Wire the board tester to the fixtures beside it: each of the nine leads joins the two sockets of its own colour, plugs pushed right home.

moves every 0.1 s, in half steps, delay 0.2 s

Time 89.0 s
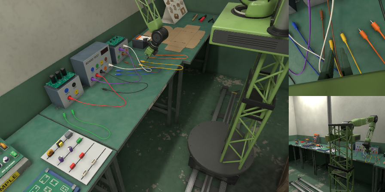C540 R490687567456587524548500588018e478527581

R471534505
R465534519
R463528520500500500495
R474520514
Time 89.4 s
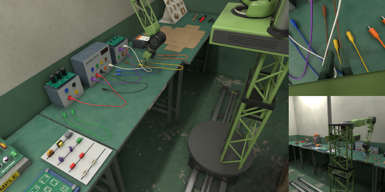C540 R484694568457587524548500587018e474532577

R488514507
R497508504
hold
hold
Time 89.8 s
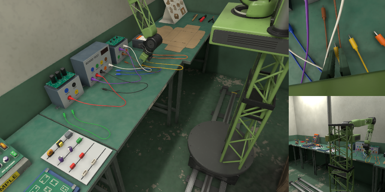C540 R481697569457587524548500587013e474534576

R500500500500500500494
R500500500500500500494
R500500500500500500494
hold
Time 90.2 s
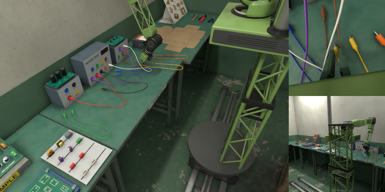C540 R481697569457587524548500587012e474534576

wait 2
R512496500
R526486502
R540468499
R546452493
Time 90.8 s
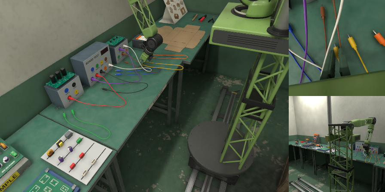C540 R484695570457587524549500587012e475533578

R533444485
R509446479
R472456470
R439468463
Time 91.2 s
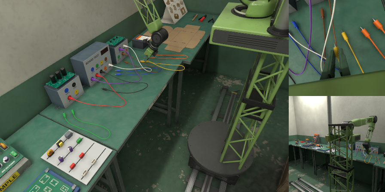C540 R490683566457587524549500587012e477525579

R416476459
R409480458
R406484460
R405486458
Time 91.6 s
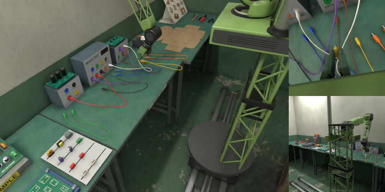C540 R472678557457587524548500587012e468514560

R405486458
R405486459
R406484460
R406484460
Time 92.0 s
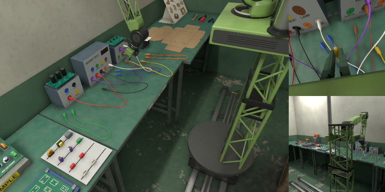C540 R453676549457587524548500587012e461507541

R405486458500498500500
R407486459
R421488468
R441490475
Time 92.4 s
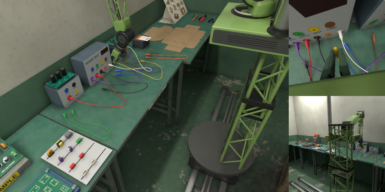C540 R431672539457587524548499588012e458502526

R462494484
R480496493
R495500498
hold
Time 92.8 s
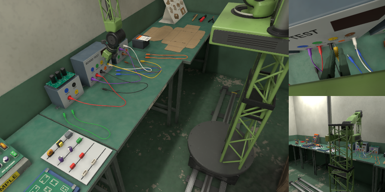C540 R424671537457587524548499588012e457501520

hold
hold
R495498503
R489498506
R488498507
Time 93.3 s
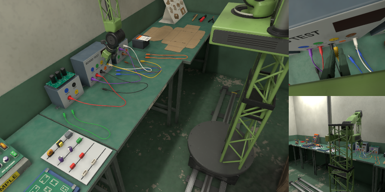C540 R424671537457587524548500588012e457501520

R486500508
R482500510
R481500511
R481500511499500503500
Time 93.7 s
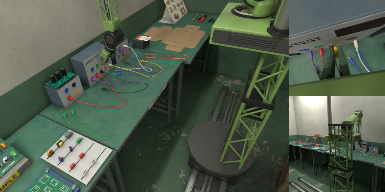C540 R421671538457587524548499588012e457501521

R481500511
R481500510
hold
hold
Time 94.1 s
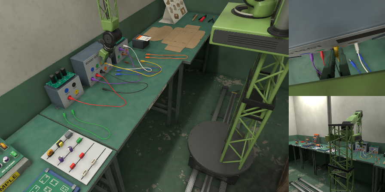C540 R419671539457587523548500588012e457501522

hold
R495500503
R500500500502500504510
R500500500501500502507
